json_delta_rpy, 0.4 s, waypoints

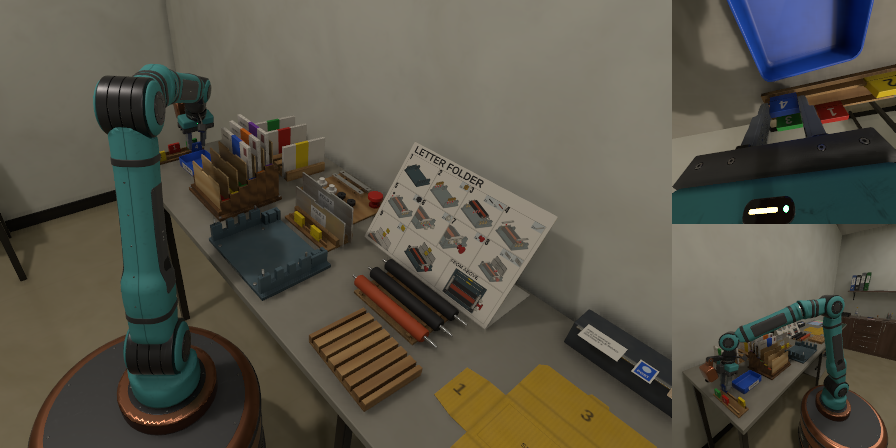R 517 563 44, 2 25 -97, -100 7 0, 39. Camera -162 -809 802, 58 56 -59, 72 -69 6

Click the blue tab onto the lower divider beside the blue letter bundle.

{"arm": {"position": {"x": 0.1, "y": 0.0, "z": 12.1}, "rotation": {"roll": 0.0, "pitch": 0.2, "yaw": 0.0}, "grip": 0.27}}
